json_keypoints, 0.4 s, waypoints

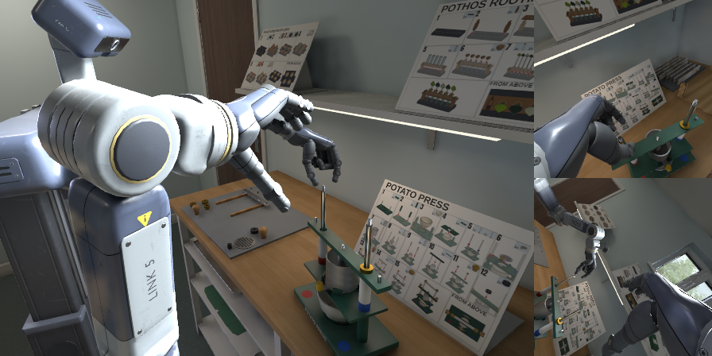R 321 -360 539, 67 23 -71, 36 73 58, 96, tips 15 -12 123, 21 106 124, 4 106 125, -13 107 122, -28 104 102. L 527 -50 368, 1 -39 -92, -100 -1 -1, 21, tips 15 -21 124, 15 -72 125, 6 -44 74, -10 -40 66, -21 -39 60. Base. Camera 192 -739 675, 25 90 -37, 96 -28 -6
{"right": {"points": [240.5, -388.1, 623.6, 300.0, -402.8, 505.2, 341.5, -317.8, 572.4], "thumb": [14.9, -12.0, 123.1], "index": [21.1, 105.7, 124.2], "middle": [4.0, 106.3, 125.3], "ring": [-12.5, 106.7, 121.6], "little": [-28.1, 104.4, 102.2]}, "left": {"points": [525.6, -2.6, 478.3, 506.7, -49.8, 367.7, 548.0, -49.5, 368.2], "thumb": [14.6, -21.4, 124.4], "index": [15.2, -71.9, 125.2], "middle": [6.5, -43.6, 74.1], "ring": [-9.8, -39.9, 65.7], "little": [-21.2, -38.8, 59.5]}, "base": [0.0, 0.0, 0.000]}

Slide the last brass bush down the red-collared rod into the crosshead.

{"right": {"points": [240.4, -387.9, 623.7, 299.9, -402.7, 505.3, 341.4, -317.6, 572.4]}, "left": {"points": [507.3, 139.4, 471.8, 485.9, 92.8, 361.4, 527.6, 91.6, 361.6], "thumb": [14.7, -21.7, 124.4], "index": [15.1, -71.6, 125.2], "middle": [6.5, -43.7, 74.3], "ring": [-9.8, -40.0, 65.2], "little": [-20.9, -38.9, 58.6]}, "base": [-0.1, 0.0, 0.000]}
